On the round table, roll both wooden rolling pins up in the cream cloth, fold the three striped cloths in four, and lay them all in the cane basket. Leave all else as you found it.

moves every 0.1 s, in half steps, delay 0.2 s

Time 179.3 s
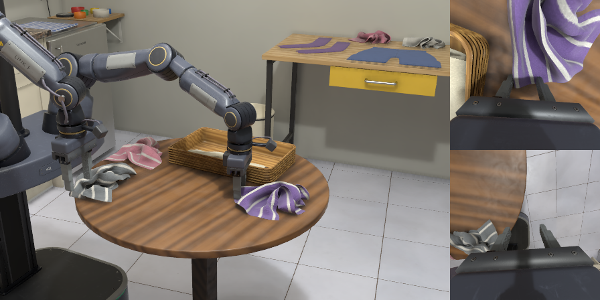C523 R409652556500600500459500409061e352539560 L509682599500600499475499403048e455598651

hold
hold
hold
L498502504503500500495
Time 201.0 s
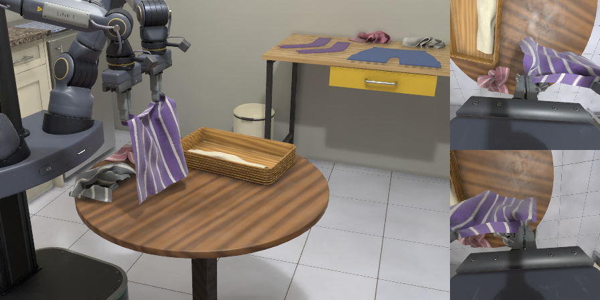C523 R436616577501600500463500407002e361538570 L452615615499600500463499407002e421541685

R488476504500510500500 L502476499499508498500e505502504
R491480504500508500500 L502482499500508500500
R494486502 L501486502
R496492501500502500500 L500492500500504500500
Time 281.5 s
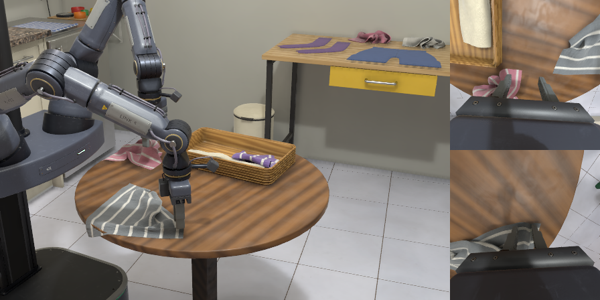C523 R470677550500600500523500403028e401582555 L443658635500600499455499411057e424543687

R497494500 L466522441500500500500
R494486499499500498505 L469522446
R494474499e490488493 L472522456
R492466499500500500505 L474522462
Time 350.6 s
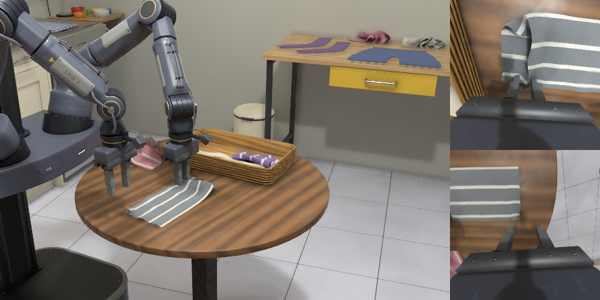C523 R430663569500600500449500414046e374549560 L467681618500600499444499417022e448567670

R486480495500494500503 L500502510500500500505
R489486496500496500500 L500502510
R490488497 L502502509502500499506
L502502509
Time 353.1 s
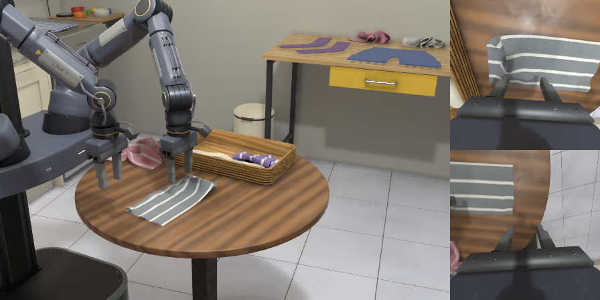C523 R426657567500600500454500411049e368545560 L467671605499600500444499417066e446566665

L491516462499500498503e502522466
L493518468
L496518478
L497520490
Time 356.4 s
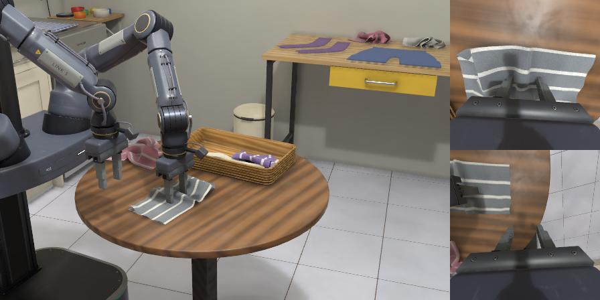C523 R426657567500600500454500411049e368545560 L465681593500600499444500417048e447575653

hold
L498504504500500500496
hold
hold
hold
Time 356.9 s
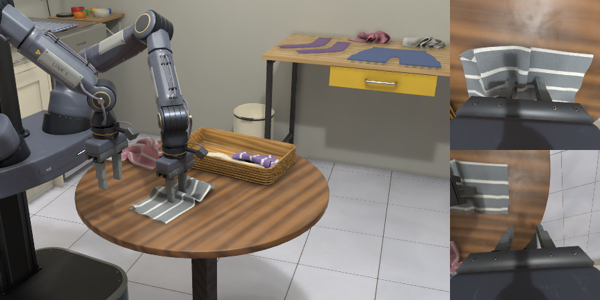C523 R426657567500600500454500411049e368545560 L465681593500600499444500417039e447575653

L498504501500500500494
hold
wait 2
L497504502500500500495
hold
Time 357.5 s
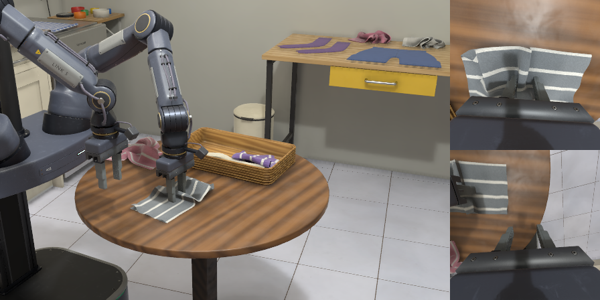C523 R426657567500600500454500411049e368545560 L465681593500600499444500417033e447575653

hold
hold
L500504503501500502494
hold
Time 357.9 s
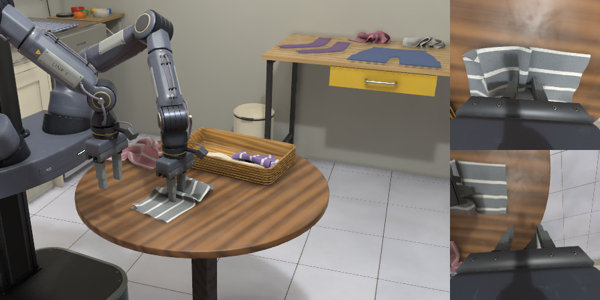C523 R426657567500600500454500411049e368545560 L465681593500600499444500417028e447575653

L500504503500500500500
hold
L500504503500500500495
hold
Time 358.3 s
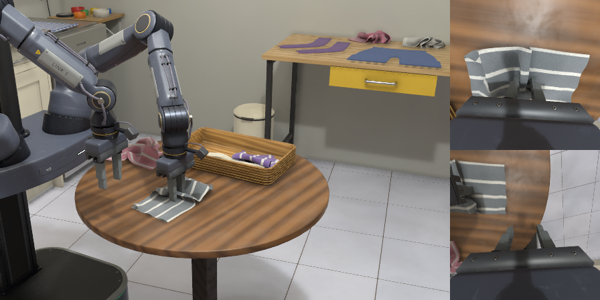C523 R426657567500600500454500411049e368545560 L465681593500600499444499417023e447575653

hold
hold
L497504502500500500495
hold
hold
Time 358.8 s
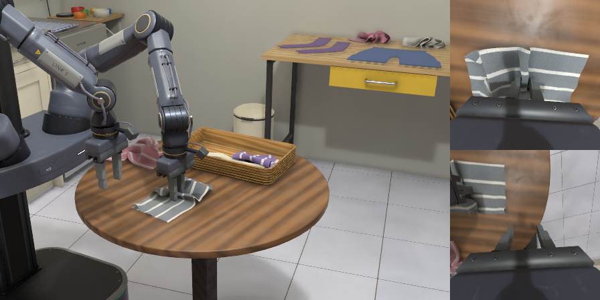C523 R426657567500600500454500411049e368545560 L465681593500600500444499417018e447575653

L500504503
L500504503500500500493
L498504504500500500493
hold
hold
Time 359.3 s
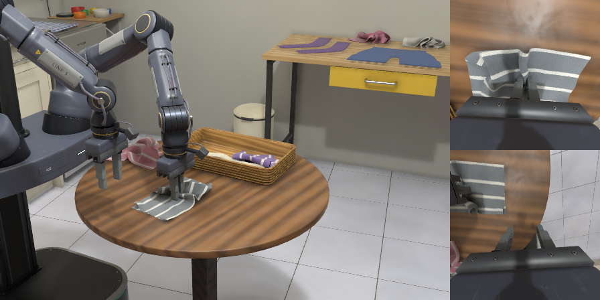C523 R426657567500600500454500411049e368545560 L466681593500600499444500417005e447575653

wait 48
L497498502
L497490502
L497482502500500500495
L498476501
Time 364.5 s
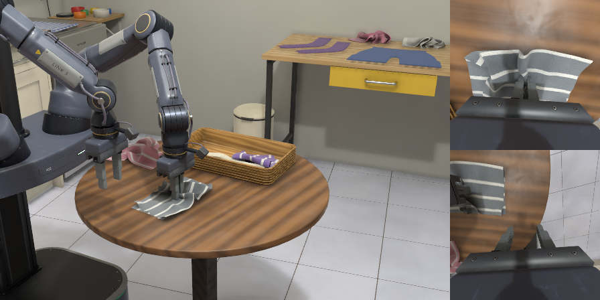C523 R426657567500600500454500411049e368545560 L466681593500600499444500417005e447575653

L498472501
L498470501
L498468501
L498468501
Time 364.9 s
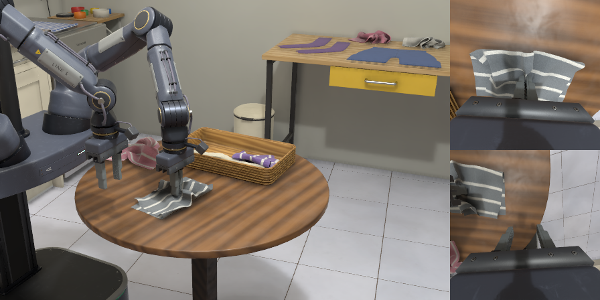C523 R426657567500600500454500411049e368545560 L465677593500600499444499417002e446573654

L498466504
L499462506
L498458507
L498456507
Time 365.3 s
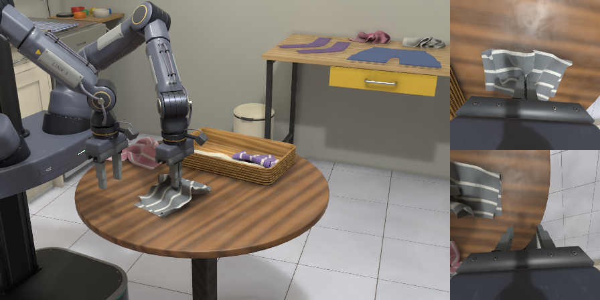C523 R426657567500600500454500411049e368545560 L465671594500600499444500417002e445569656

L497454510e496482521
L496452511
L495452514
L495452514
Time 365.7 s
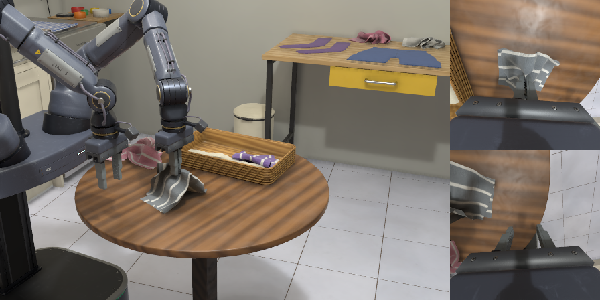C523 R426657567500600500454500411049e368545560 L465662595500600499444500417002e443564660

L497454512
L498456514
L496458515500502500500
L496458518500504500500
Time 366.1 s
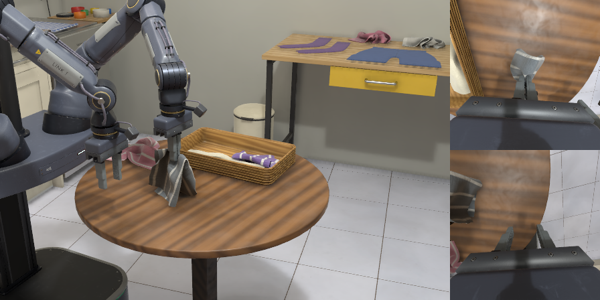C523 R426657567500600500454500411049e368545560 L465652597500600499444500417002e440559664

L497460520500506500500
L498458521500510500500
L497462522500512500500
L497466522501510502500
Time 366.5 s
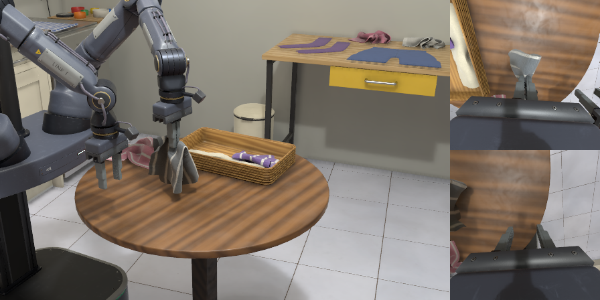C523 R426657567500600500454500411049e368545560 L464644601500600499442500419002e438555669

L499472518501508502500
L498478514500508500500
L499486508
hold
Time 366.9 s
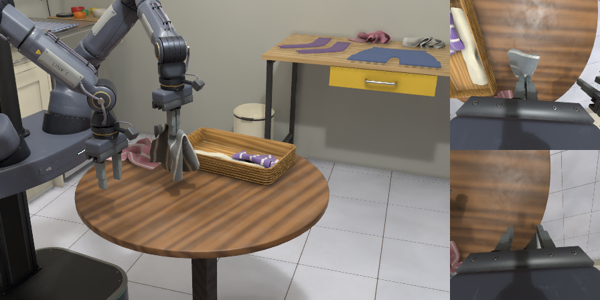C523 R426657567500600500454500411049e368545560 L464637605499600500436499423002e436552673

hold
hold
hold
hold
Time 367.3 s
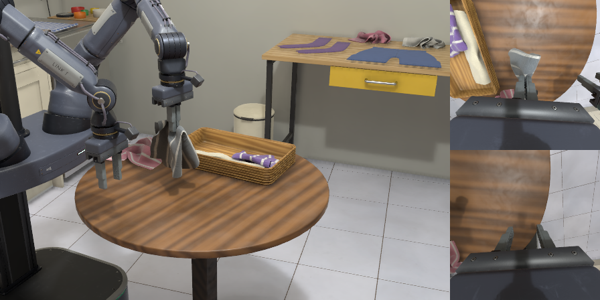C523 R426657567500600500454500411049e368545560 L464635606500600499434499425002e435552674

hold
hold
hold
hold
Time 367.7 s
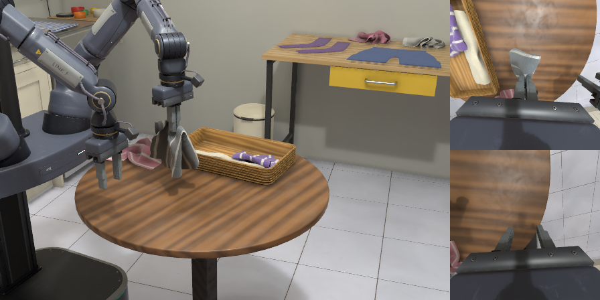C523 R426657567500600500454500411049e368545560 L464635606500600499434499424002e435552674

hold
hold
L497498502
L498498514498506501500
L498496527497512502500
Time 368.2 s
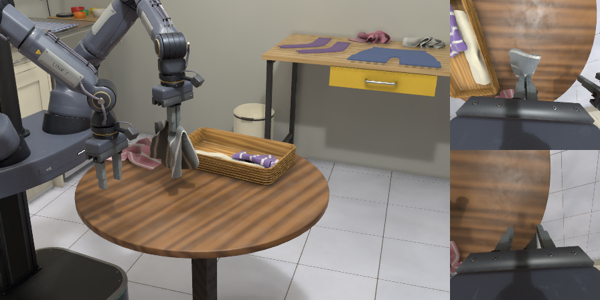C523 R426657567500600500454500411049e368545560 L464635606500600499434499424002e435552674

L498496541497518502500
L496496548495522504500
L495494554495524506500
L497494560495526506500
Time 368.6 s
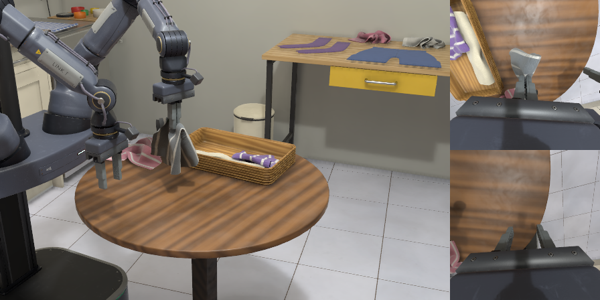C523 R426657567500600500454500411049e368545560 L464635612498600498428497431002e434550679

L498494564496528508500
L496494568496530508500e491498554
L494494569496532508500e490498553
L496496571496532508500e487498550
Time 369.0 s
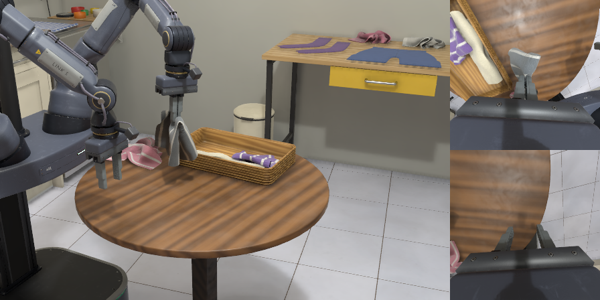C523 R426657567500600500454500411049e368545559 L464634624493600495416491446002e432549690

L496496568497530510500
L498496567497530510500
L496496561497530510500
L495496556497530510500
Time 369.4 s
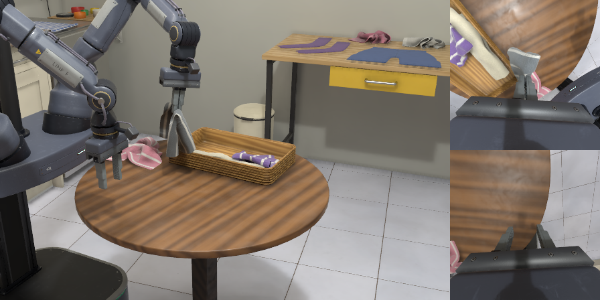C523 R426657567500600500454500411049e368545559 L463633638485599494407484466002e429548700

L495498554498528511500
L495500554498528511500
L494502552500528513500
L494502552500530513500
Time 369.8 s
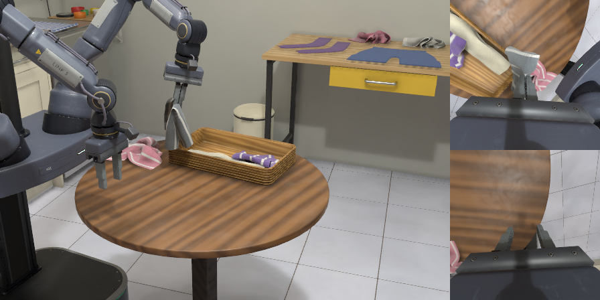C523 R426657567500600500454500411049e368545559 L463633650477597496404477486002e427548706

L494504552500530513500
L493506550501530512500
L493508550502530513500
L494508549504530515500
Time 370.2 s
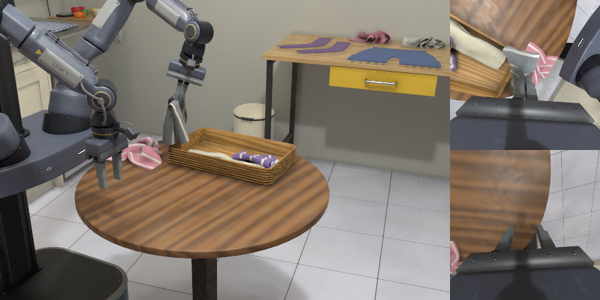C523 R426657567500600500454500411049e368545559 L462634661468595501405468506002e427549709

L496508548504528515500
L496510545504526515500
L496512541505524514500
L498512537505522514500
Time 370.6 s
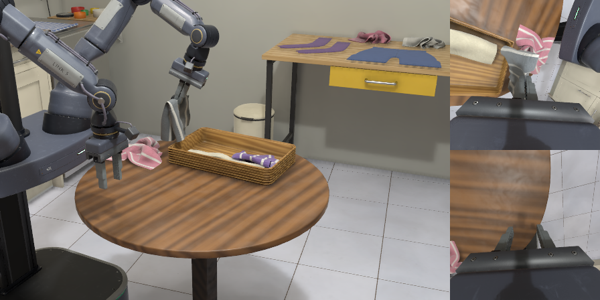C523 R426657567500600500454500411049e368545559 L461636670460591510412459524002e429551711

L500510530505518514500
L499512526507514512500
L500516520508512514500
L500520517508510514500
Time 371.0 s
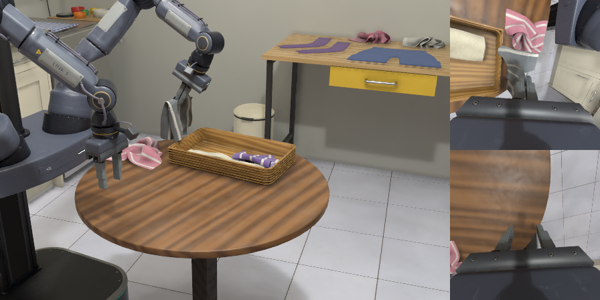C523 R426657567500600500454500411049e368545559 L461639678453586520421449535002e433555711

L502526516508510514500
L502528513507508512500
L500530510506506511500e529534498
L500528507503504508500
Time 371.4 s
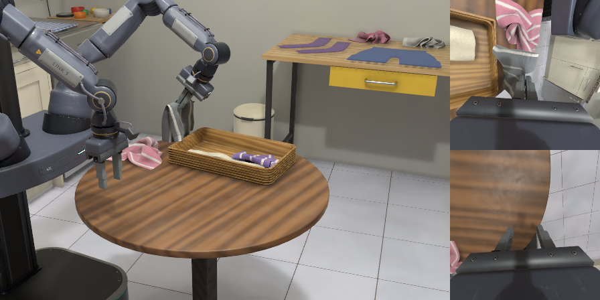C523 R426657567500600500454500411049e368545559 L462644681447580528429440537002e439560710

L504524502
L509522496
L519518488
L527518482
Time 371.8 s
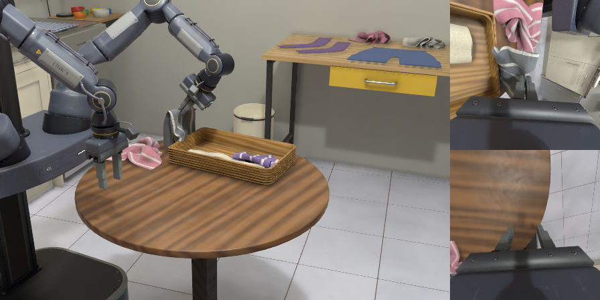C523 R426657567500600500454500411049e368545560 L463649682443577531433436538002e444566709

L533516480
L534516482
L536516481
L534518482
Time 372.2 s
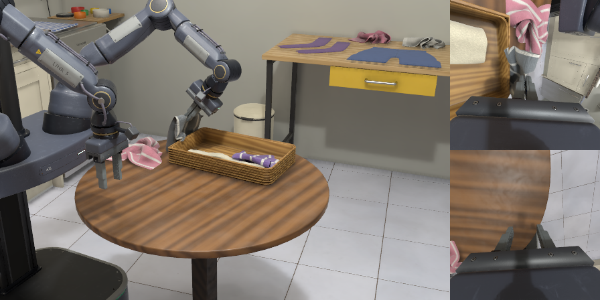C523 R426657567500600500454500411049e368545560 L469653679443577530433436538002e448571706

L533520480
L531522482
L534524482
L534524482
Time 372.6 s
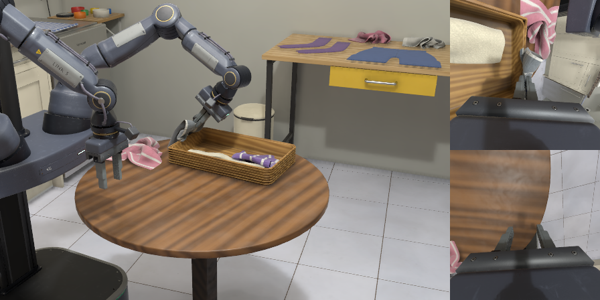C523 R426657567500600500454500411049e368545560 L476658675443577530433436538002e453577701

L532524483
L530522483
L522516486
L517514490
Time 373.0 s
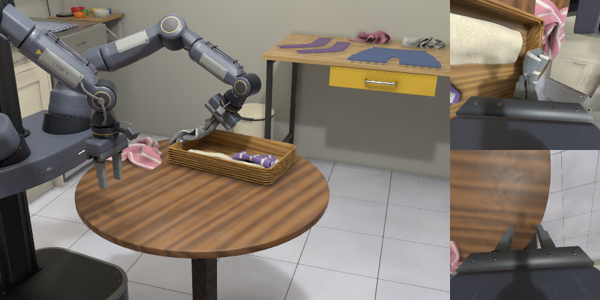C523 R426657567500600500454500411049e368545560 L483663672443577530433436537002e457585695

hold
hold
hold
hold
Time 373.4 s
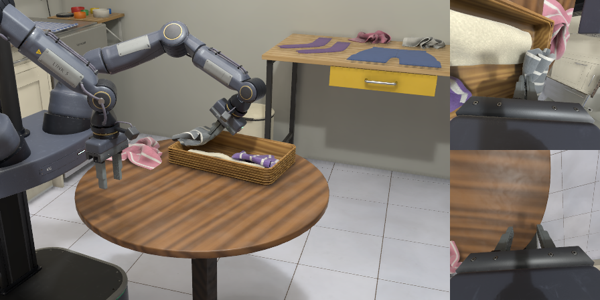C523 R426657567500600500454500411049e368545560 L487665670443577530433436538002e459590692

hold
L505500496
L511504494
L516506491
L519508488
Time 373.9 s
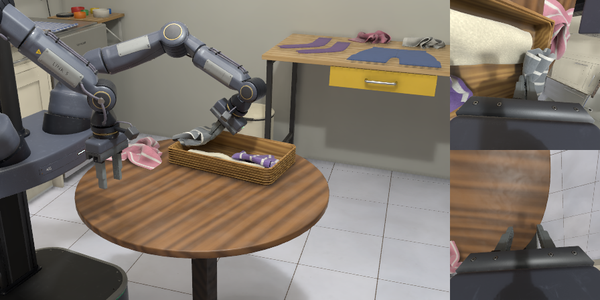C523 R426657567500600500454500411049e368545560 L488665669444577530433436538002e460590691

L520508487
L520510487
L520508490
L518510491
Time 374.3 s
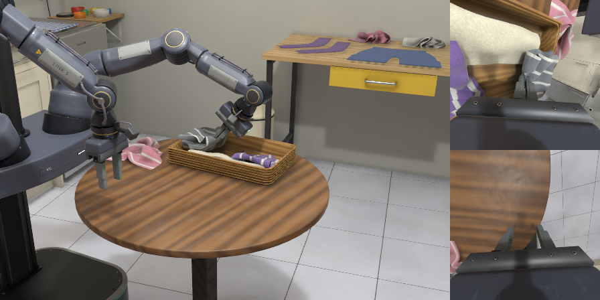C523 R426657567500600500454500411049e368545560 L492667667444577530433436538002e461595687

L516512491500502497500
L513516490499502496500
L512516493497500492500
L512518493494500489500
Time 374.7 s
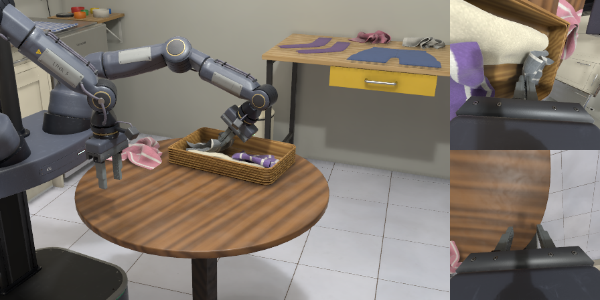C523 R426657567500600500454500411049e368545560 L496670665444577531433436538002e462600682

L514520492493500488500
L511518492492500489500
L508514494493500490500
L505510496496500491500
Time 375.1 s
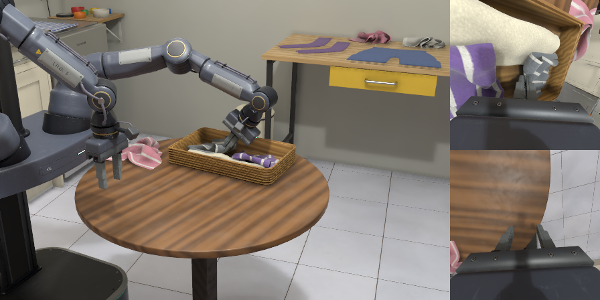C523 R426657567500600500454500411049e368545560 L499674663450582528428443540002e462601681

L502506499
hold
hold
hold
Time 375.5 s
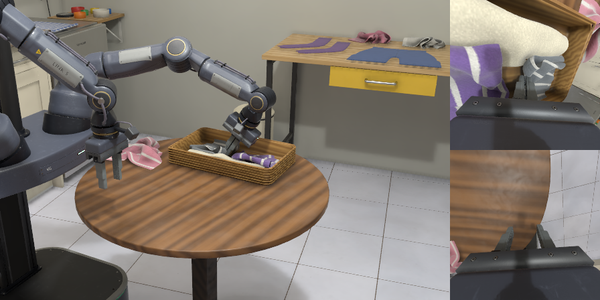C523 R426657567500600500454500411049e368545560 L500677663454585525426447542002e462600683

L496496501500500500512
L494496502500500500525
L494494502
L494494502
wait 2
